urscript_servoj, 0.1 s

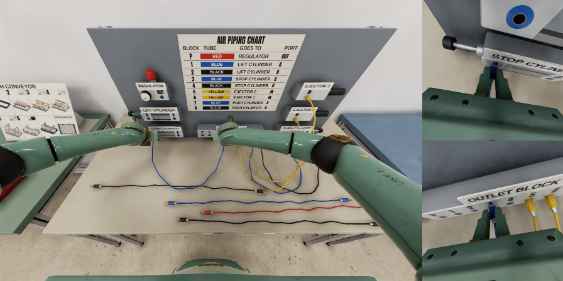R joints 75 15 -95 74 48 -70 -81, 641 -63 878, 68 1 -73, 1 -100 0, 12. L joints 77 45 -98 83 49 -50 -100, 642 291 874, 67 2 -74, 1 -100 -2, 12. Torso joints 350. Base. Head 0 47. Camera 142 0 1386, 68 0 -73, 0 -100 0
servoj([1.3113, 0.2654, -1.6576, 1.2964, 0.8393, -1.2260, -1.4183]) # right
rq_move(227) # right
servoj([1.3465, 0.7824, -1.7078, 1.4536, 0.8511, -0.8699, -1.7377]) # left
rq_move(227) # left
set_torso([0.350])
set_base([0.000, 0.000, 0.0000])
set_head([0.0012, 0.8215])

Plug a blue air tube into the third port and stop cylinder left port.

servoj([1.3118, 0.2730, -1.6567, 1.3163, 0.8396, -1.2379, -1.4080]) # right
rq_move(254) # right
servoj([1.3454, 0.7867, -1.7064, 1.4625, 0.8455, -0.8710, -1.7329]) # left
rq_move(254) # left
set_base([0.000, 0.000, -0.0003])
